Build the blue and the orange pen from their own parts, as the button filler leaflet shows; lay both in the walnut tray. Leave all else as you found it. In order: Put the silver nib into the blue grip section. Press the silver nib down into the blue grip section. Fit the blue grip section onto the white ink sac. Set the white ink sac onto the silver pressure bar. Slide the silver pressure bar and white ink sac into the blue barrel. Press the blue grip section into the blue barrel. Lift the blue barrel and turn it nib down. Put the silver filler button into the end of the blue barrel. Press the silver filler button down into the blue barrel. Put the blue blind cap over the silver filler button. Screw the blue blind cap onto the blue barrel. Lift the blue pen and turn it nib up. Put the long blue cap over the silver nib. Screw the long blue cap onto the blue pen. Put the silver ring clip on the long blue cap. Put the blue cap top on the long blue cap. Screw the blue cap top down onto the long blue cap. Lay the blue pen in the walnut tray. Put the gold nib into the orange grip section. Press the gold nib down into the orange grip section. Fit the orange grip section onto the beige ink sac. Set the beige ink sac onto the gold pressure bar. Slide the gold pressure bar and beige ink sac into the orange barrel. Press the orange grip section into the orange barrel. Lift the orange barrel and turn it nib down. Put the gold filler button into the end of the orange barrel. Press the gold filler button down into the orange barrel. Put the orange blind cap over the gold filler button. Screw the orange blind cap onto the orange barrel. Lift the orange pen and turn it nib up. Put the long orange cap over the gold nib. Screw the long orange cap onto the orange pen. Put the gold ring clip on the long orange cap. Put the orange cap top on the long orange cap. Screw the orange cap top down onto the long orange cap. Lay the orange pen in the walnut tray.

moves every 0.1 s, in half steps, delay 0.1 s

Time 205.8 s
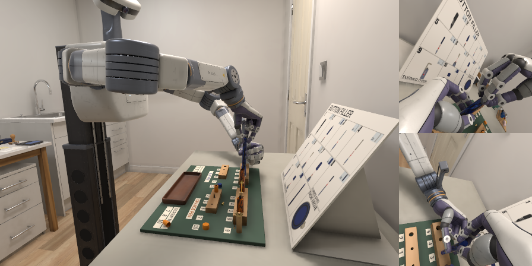C512 R535547441497600501584502554004t515537624i524554626m506558625r490540560l479539554e467494361 L536560442442500419419499558009t516465625i524441625m506441625r490457556l478458551e511517553

R502498500
hold
Rt500507497r499501499l500501499
hold
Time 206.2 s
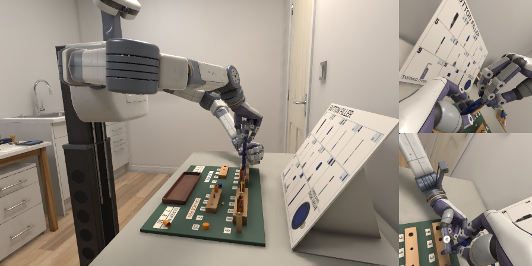C512 R536547441497600501584502554004t515537624i524554626m506557625r490541557l479540552e467494361 L536560442442500419419499558009t516465625i524441625m506441625r490457556l478458551e511517553

Lt500492497m500504498
hold
Lt500496499i500502499m500502499
Lt500500501i500501500m499500500
Lt500502500i500498500m500498500
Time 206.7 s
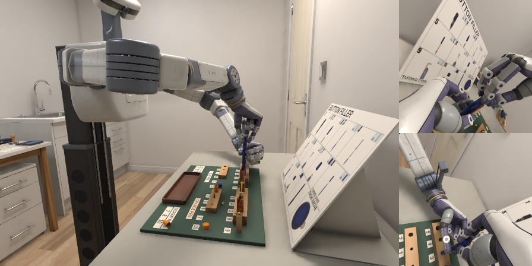C512 R536547441497600501584502554004t515537624i524554626m506557625r490542557l478541551e467494361 L536560442442500419419499558009t516465624i524441625m506441625r490457556l478458551e511517553

Lt500504500i500496500m500496500
Lt500511500i500490500m500490500r500501502l500501501
Lt499510500i500491500r500503504l501502505
Lt499506500i499495500m500495500r500501505l501501504
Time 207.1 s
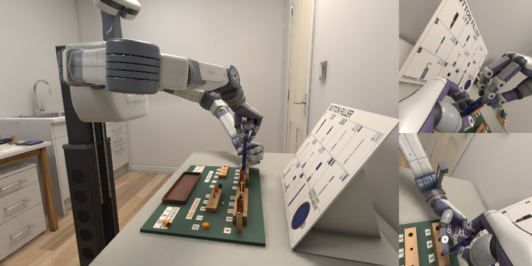C512 R536547441497600501584502554004t515537624i524554626m506557625r490542557l478541551e467494361 L536560442442500419419499558019t516470625i524436626m506436625r490457556l478459551e511517553

Lr500501503l501502504
Lr500499504l501501504
Rr500501499l500501499 Ll500501504
Rt500508498i499496498 Lr500499503l500499503
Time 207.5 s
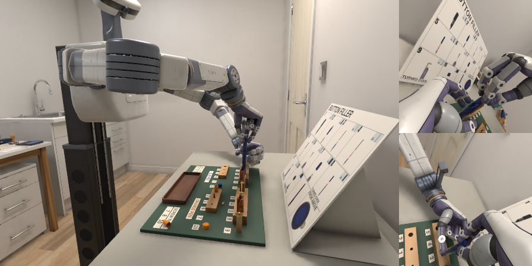C512 R536547441497600501584502554004t515537624i524554626m506557625r490542557l478541551e467494361 L536560442442500419419499558031t515476625i523431626m506431625r490459561l479461556e511517553

Lr500500502l500500501
Ll501500501
L502500502r500501501
R500498500t500509497m500495498 L503496508r500501501
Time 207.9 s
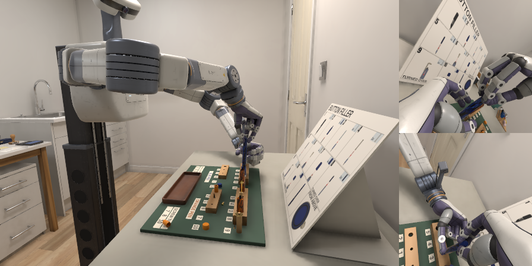C512 R536547441497600501584502554004t514537624i524553625m506558625r490543556l478542551e467494361 L536560442442500419419499558031t515476625i523431626m506431625r490458565l479461559e511517553

R500494500 L505492519
R500486500t501509497 L506488527500500498500r500501501
R500478500e502482500 L509484536499500492500
R501474504 L508480542496500473500
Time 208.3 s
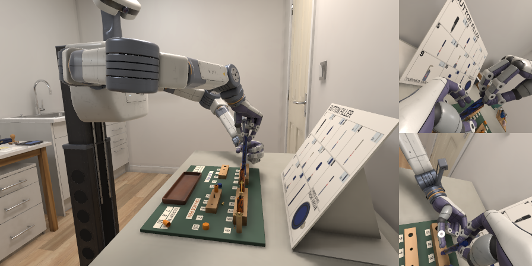C512 R536545441497600501584502554004t514537624i524553625m506558625r490543556l478542551e468492361 L537558446442501419419500558031t515476625i523431626m506431625r490460566l479461560e511514557

R503472510t501509497 L504474545493500450500
R503472519 L498470542492502432500
R506472527500500498500 L497468538490502418500
R507472533 L495472532487500409500
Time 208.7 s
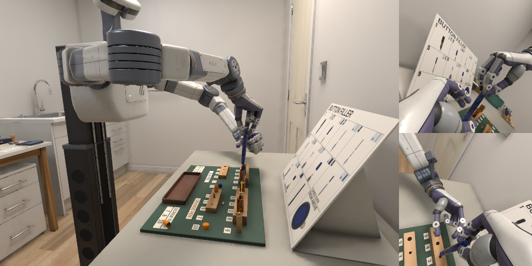C512 R536540443497600501584502554003t514537624i524554625m506558625r490543556l478542551e469490362 L538554454444515418423527558030t515476625i523431626m506431625r490460566l479461560e509513564

R507472535 L494478525487500405500
R507472535500500498500 L493482521487502405500
R507474537 L491484517487502407500
R505474535 L492488515487500409500e490504517
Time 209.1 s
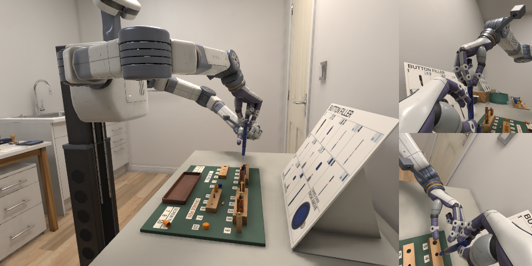C512 R538533451499600501584501554003t514537624i524554625m506558625r490543556l478542551e475487368 L537550460467542416466578553030t515476625i523431626m506431625r490460566l479461560e504515572

R505474533500500498500 L492490515487500407500
R506478529 L492490515487502405500
R505486521i498495498m500493497 L492492513487502405500
R502492512 L492494511487500409500
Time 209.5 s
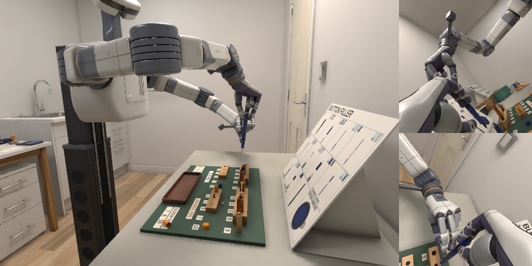C512 R539528458500600501584500554003t514538624i524554625m506558625r490543556l478542551e478485372 L537548463498546411525586545030t515476625i523431626m506431625r490460566l479461560e501516576

L494496511487500409500m500499500
L494498511487502407500e488504514
L496498512487500407500e490500515
L497498510489500409500
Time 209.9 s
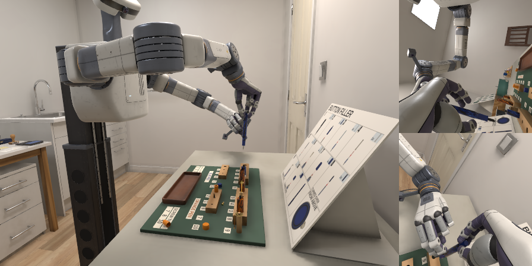C512 R539528459500600501584500554003t514537624i523553625m506558625r490543556l478542551e478484373 L536546465522533408570561538031t515476625i523431626m506431625r490460566l479461560e499517578

L497500510489500411500
L499498508491500426500
L499500506493500449500
L500500502496500471500
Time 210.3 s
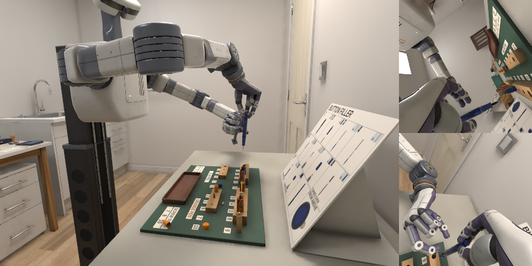C512 R539528459500600501584500554003t514537624i523553625m506558625r490543556l478542551e478484372 L536545467535504406593508535031t515476625i523431626m506430625r490460566l479461560e496518582

L500502500498500488500
Ri499496499 L500500500
hold
hold
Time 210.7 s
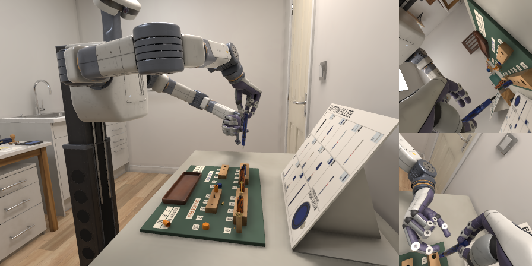C512 R539528459500600501584500554003t514537624i523554625m506558625r490543556l478542551e478484372 L536545467535500406594500535031t515476625i523431626m506430625r490460566l479461560e495519582

hold
hold
L501500492497500504500
L502500484495500507500
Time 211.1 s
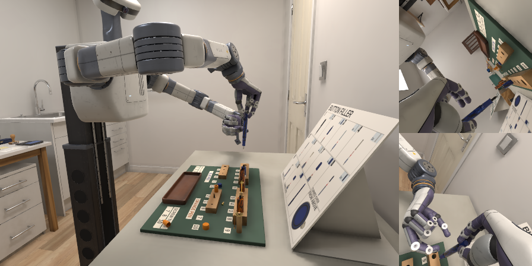C512 R539528459500600501584500554003t514537624i523554625m506558625r490543556l478542551e478484372 L536545467535500406594501535031t515476625i523431626m506430625r490460566l479461560e495519582

L504502474493500509500
L506502471493500509500
L506500475495500507500
L505498480
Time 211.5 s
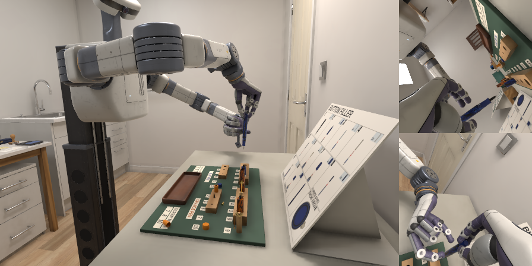C512 R539528459500600501584500554003t514537624i523554625m506558625r490543556l478542551e478484372 L537545462535497406593508535031t515476625i523431626m506430625r490460566l479461560e497522578

L504500486
L503500490
L503500494
hold
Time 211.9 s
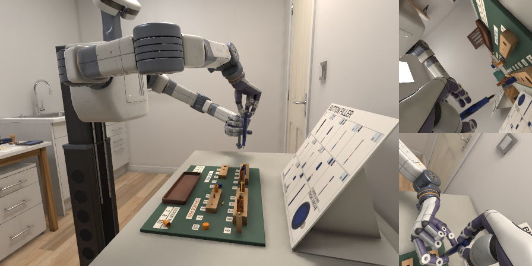C512 R539528459500600501584500554003t514537624i523554625m506558625r490543556l478542551e478484372 L538545460535497406593509535031t515476625i523431626m506430625r490460566l479461560e498523575

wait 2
Lt500493500i500505500m500505500
hold
Lt500493500i500506500m500505500
Lt500494500i500506500m500505500
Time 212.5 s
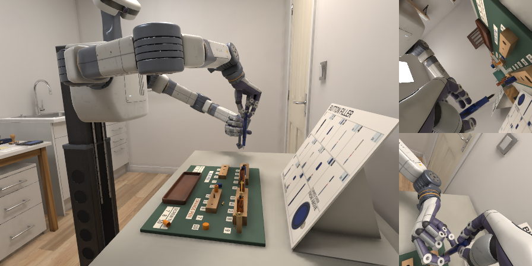C512 R539528459500600501584500554003t514537624i523554625m506558625r490543556l478542551e478484372 L538545459535497406593509535022t515471625i523434626m506434625r490460566l479461560e498523575

Lt500494500i500506500m500505500
Rt502509497m500492496 Lt500494500i500506500m500505500
Lt500499500i500501500m500505500
Lt500494498i500503499m500502499
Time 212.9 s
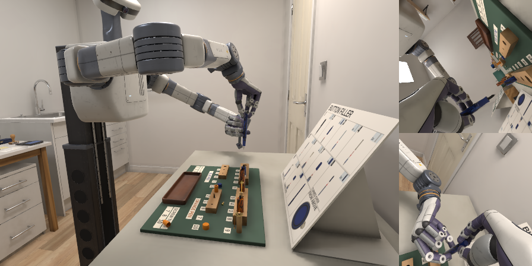C512 R539528459500600501584500554003t514537624i523554625m506558625r490543556l478542551e478484372 L538545459535497406593509535012t515466625i524440626m506439626r490460566l479461560e498523575

Lt501484494i499507497m500505497r500500498l500499498
Lt502476491i498511496m499508495r500500497l500500497
Lt503475490i498512495m499510495r500500497
Li498513495r500500497l501500497
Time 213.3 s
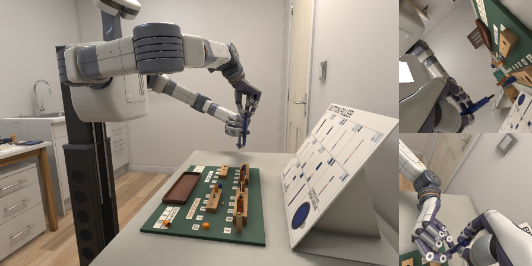C512 R539528459500600501584500554004t515537624i523553625m507557625r490543556l478542551e478484372 L538545459535497406593509535009t515464625i524441626m506440625r490460564l479461558e498523575

Lr500500497
Lr500500497l501499498
Lr500500497l500500498
Rt501505499i500498499m500497498
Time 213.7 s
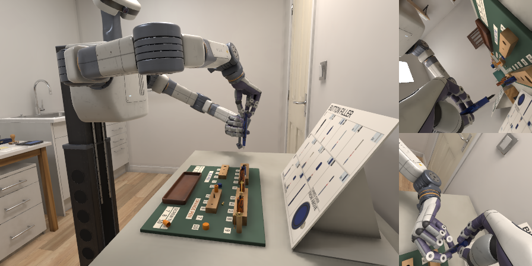C512 R539528459500600501584500554004t515537624i523553625m507557625r490543556l478542551e478484372 L538545459535497406593509535009t515464625i524441625m506440625r490460561l479460555e498523575

Rt500501500i500501500m500499500 Lr500499497l500500498
Rt500498500i500502500m500502500
Rt500496500i500504500m500504500
Rt500490500i501514500m500510500r500499502l500499501 Lr500499499l500499499
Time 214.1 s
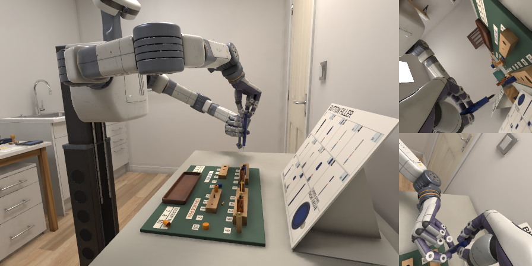C512 R539528459500600501584500554007t514535624i524555625m507559625r490543556l478542551e478484372 L538545459535497406593509535009t515464625i524441625m506440625r490459558l479460552e498523575

Rt501490500i501515500m500510500r500497503l501498505
Rt500494500i500509500m500505500r500498506l500499504
Rr500499504l501498504 Lr499499499l500499499
Ri499499500r500500503l501499504
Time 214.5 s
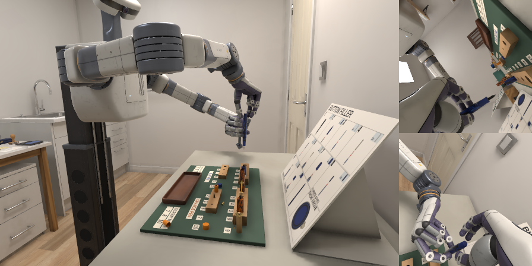C512 R539528459500600501584500554028t515526624i524568625m507568625r490540561l478540555e478484372 L538545459535497406593509535009t515464625i524441625m506440625r490459557l478459552e498523575

Rr500500502l501499504
Rr500500502
Rr500500502
R500496500r500500502l500500501
R500488500r500500502
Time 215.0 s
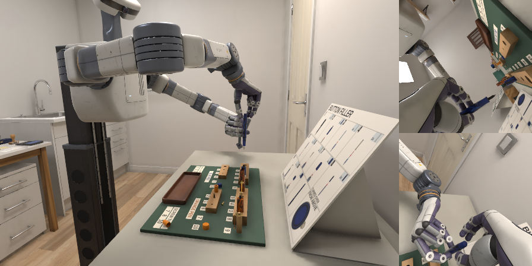C512 R539528459500600501584500554027t515526624i523568625m507567625r490540564l479539559e478484372 L538545459535497406593509535009t515464625i524441625m506440625r490458556l478459551e498523575

R500476498
R499464496e498474500
R493466481500496500500 L500500500501500504500
R486480458500490500500 L500500500503502510500
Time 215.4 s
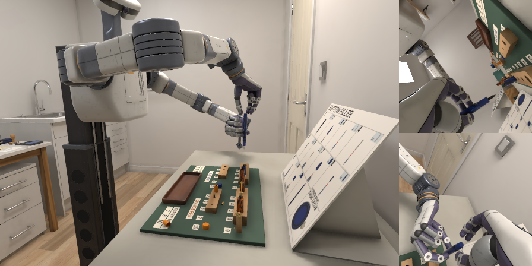C512 R539523458500600501584500554027t515526624i523568625m507567625r490540566l479539560e478481372 L538545459535497406593509535009t515464625i524441625m506440625r490458556l478459551e498523575

R479506436500482500500 L500498500504502527500
R473536423500474500500 L502496498509504550500
R473566423500468500500 L504494499512504570500
R479584436500466500500 L504494501512504583500e515478494
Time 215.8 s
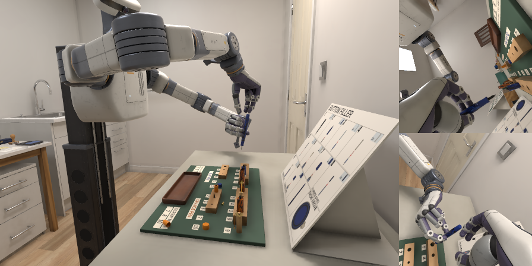C512 R535524447500600501577500564027t515526624i523568625m507567625r490540566l479539560e470484363 L538545460533508406590527534009t515464625i524441625m506440625r490458556l478459551e499522575

R485596453500466500500 L504494501514504587500
R488602468498468500500e476546484 L506494503515504589500
R493594479498474500500e488540496 L506496501515502589500
R496582487500480500500e494536501 L508496501513502589500
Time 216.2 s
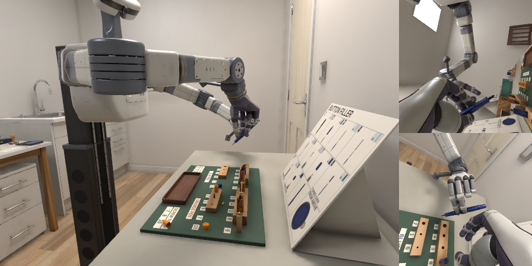C512 R531546435500600500557500582027t515526624i523568625m507567625r490540566l479539560e461497356 L539545460514537408554575538009t515464625i524441625m506440625r490458556l478459551e503516573

R497564493500488500500 L508498499513502589500
R498544498500494500500 L508500501515502591500
R500522500 L508504501515500589500
L508510501513500589500
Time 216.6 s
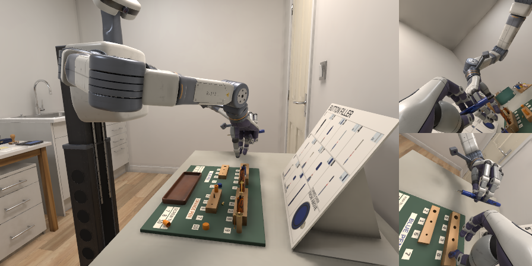C512 R531557434500600500551500586027t515526624i523568625m507567625r490540566l479539560e461501356 L539545460488546412506589545009t515464625i524441625m506440625r490458556l478459551e504514572

R500500500 L506518501513500591500
L506528501513500591500
L506534499513500589500e510494485
L506536499511500589500e510494483
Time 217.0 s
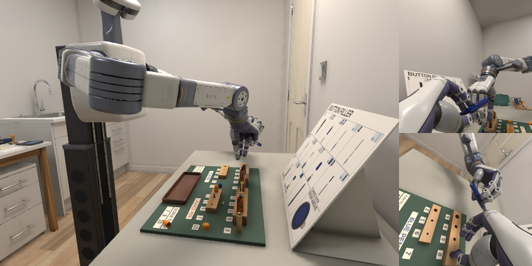C512 R531558434500600500551500586027t515526624i523568625m507567625r490540566l479539560e461502357 L540548460459537416452569554009t515464625i524441625m506440625r490458556l478459551e506513570

L506536501511500589500e510494483
L502536500512500585500
L502530502510500570500t504476491i497513495r500499499
L500520502507500550500
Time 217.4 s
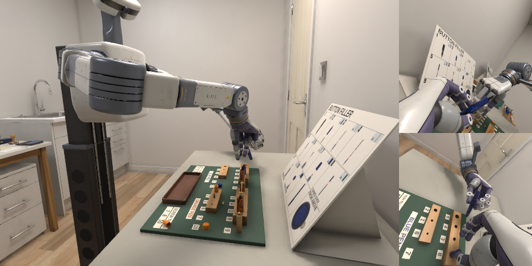C512 R531558434500600500551500586027t515526624i523568625m507567625r490540566l479539560e461502357 L540555460443512419422522558009t515464625i524441625m506440625r490458556l478459551e508512566

L500512500504500529500
L500506498502500512500
L500502500
hold
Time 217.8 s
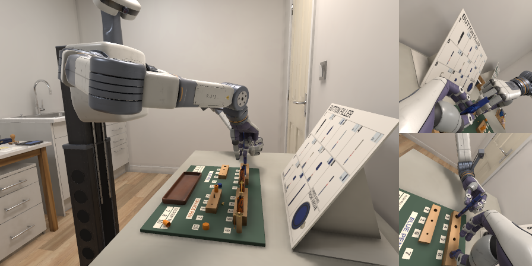C512 R531558434500600500551500586027t515526624i523568625m507567625r490540566l479539560e461502357 L540557460442500419419500558009t515464625i524441625m506440625r490457556l478459551e509512565

hold
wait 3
L500502502
hold
L500502502
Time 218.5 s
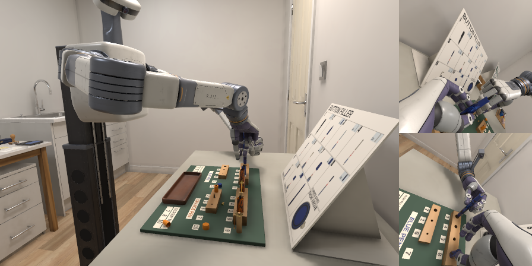C512 R531558434500600500551500586027t515526624i523568625m507567625r490540566l479539560e461502357 L540557461442500419419500558009t515464625i524441625m506440625r490457556l478459551e509512565

hold
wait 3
L500502500
L500506500
L500508498
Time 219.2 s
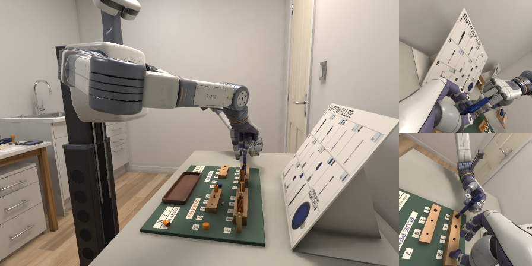C512 R531558434500600500551500586027t515526624i523568625m507567625r490540566l479539560e461502357 L540558461442500419419500558009t515464625i524441625m506440625r490457556l478459551e509512565

L500508498
L500510500
L500508500
L500506500
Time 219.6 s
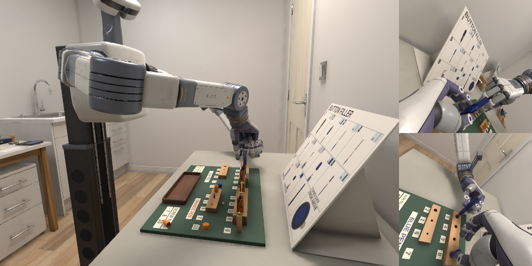C512 R531558434500600500551500586027t515526624i523568625m507567625r490540566l479539560e461502357 L540560461442500419419500558009t515464625i524441625m506440625r490457556l478459551e508513564

hold
hold
hold
R505502495500512500500 L500506500
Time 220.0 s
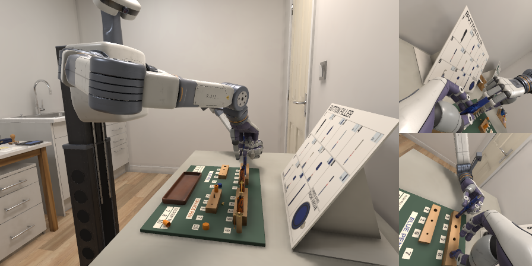C512 R531558434500600500551500586027t515526624i523568625m507567625r490540566l479539560e461502357 L540561461442500419419500558009t515464625i524441625m506440625r490457556l478459551e508514564

R509504491500524500500 L500510500
R512514488500534500500 L498512500
R512522488500538500500 L498510500
R509524493500530500500 L500506500
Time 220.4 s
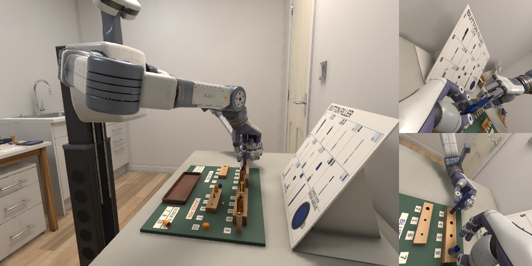C512 R533561432500600500569500573027t515526624i523568625m507567625r490540566l479539560e460502356 L540563461442500419419500558009t515464625i524441625m506440625r490457556l478459551e508515563

R505518497500516500500
R500510500
hold
hold
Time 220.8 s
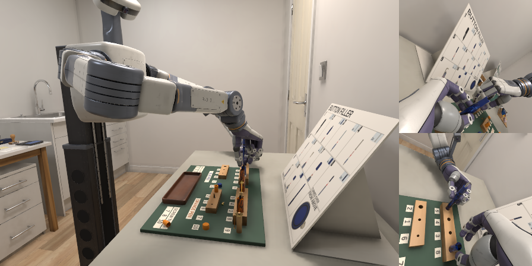C512 R533563431500600500574500568027t515526624i523568625m507567625r490540566l479539560e459503356 L540563461442500419419500558009t515464625i524441625m506440625r490457556l478459551e508515563

R500504500
R500510500
R500514502
R500516502
R500516500
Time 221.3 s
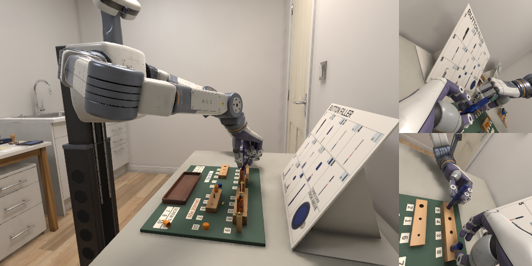C512 R533565432500600500574500568027t515526624i523568625m507567625r490540566l479539560e460504356 L540563461442500419419500558009t515464625i524441625m506440625r490457556l478459551e508515563

R500516500
R500512500
R500508500
hold
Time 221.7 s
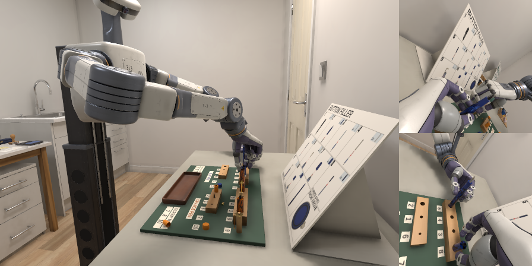C512 R533568432500600500574500568027t515526624i523568625m507567625r490540566l479539560e460506357 L540563461442500419419500558009t515464625i524441625m506440625r490457556l478459551e508515563

hold
hold
Rt500504500i500495500m500495500
hold
Rt500504500i500495500m500495500
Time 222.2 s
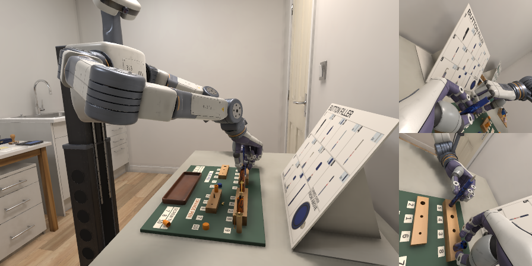C512 R533568432500600500574500568023t515528624i523565625m507565625r490540566l479539560e460506357 L540563461442500419419500558009t515464625i524441625m506440625r490457556l478459551e508515563

Rt500504500i500495500m500495500
Ri500495500m500495500
Rt500503500i500495500m500495500
Ri500495500m500495500
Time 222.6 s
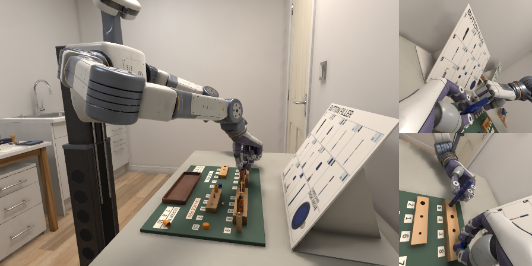C512 R533568432500600500574500568013t515531624i524559626m507559625r490540566l479539560e460506357 L540563461442500419419500558009t515464625i524441625m506440625r490457556l478459551e508515563

Rt500499500i500494500m499500500 Li497514495m500510496
Rt501504499i500499499m499499499
Rt501509497i499498498m499497498r500500498l500501498
Rr500500497l501500497
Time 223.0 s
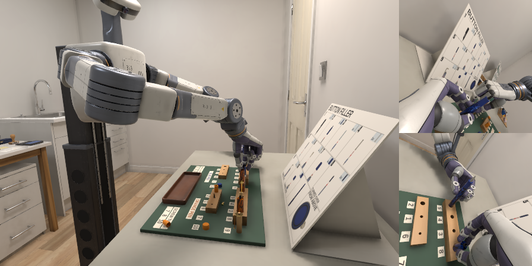C512 R533568432500600500574500568011t515532624i524557625m506558625r490540565l478539559e460506357 L540563461442500419419500558009t515464625i523441626m506440625r490457556l478459551e508515563

Rt500506499l501500497
Ri499496499r500500497l501501497
Rt500506499r500500497l500500498
Rl500500498
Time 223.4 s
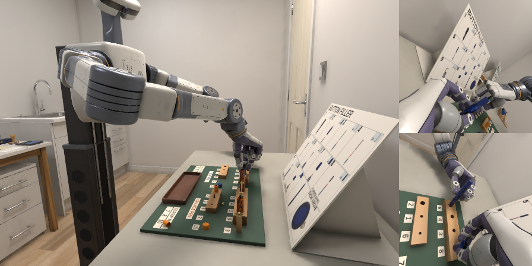C512 R533568432500600500574500568010t515532624i523557625m506557625r490540562l479540556e460506357 L540563461442500419419500558009t515464625i523441626m506440625r490457556l478459551e508515563

Rt500507498m500497499r500501497l500500498
hold
R500498500l500501498
R500492500
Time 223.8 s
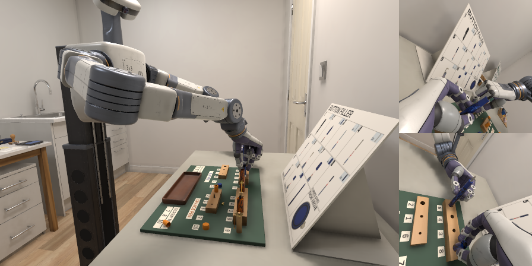C512 R533568432500600500574500568010t515533624i523557625m506557625r490541559l479540553e460506357 L540563461442500419419500558009t515464625i523441626m506440625r490457556l478459551e508515563

R500480500r500501499l500501499e504480499
R500466500e503476496
R500450502
R501430506500496500500
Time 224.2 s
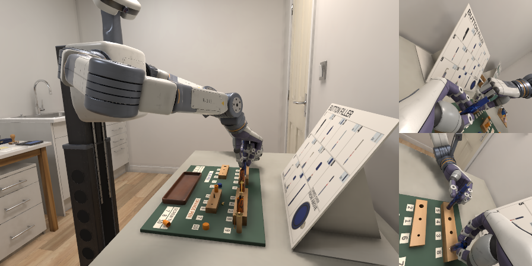C512 R533563432500600500574500568010t515533624i523557625m506557625r490542558l478541552e460503356 L540563461442500419419500558009t515464625i523441626m506440625r490457556l478459551e508515563

R504412517500492500500
R506396527498490500500
R508396546498488500500
R513404565498486498500e544454533
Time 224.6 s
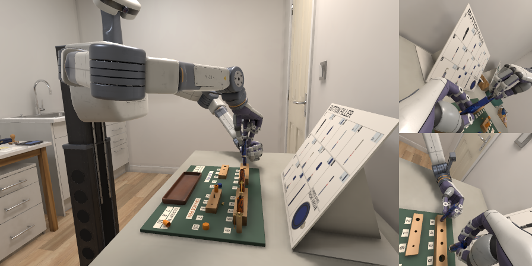C512 R534541437501600500569500573010t515533624i523557625m506557625r490542558l478541552e464494358 L540563461442500419419500558009t515464625i523441626m506440625r490457556l478459551e508515563

R515424579498486498500e556460548
R518444585500488500500e558466557
R517470579500490500500e549482554
R513490565e536492544
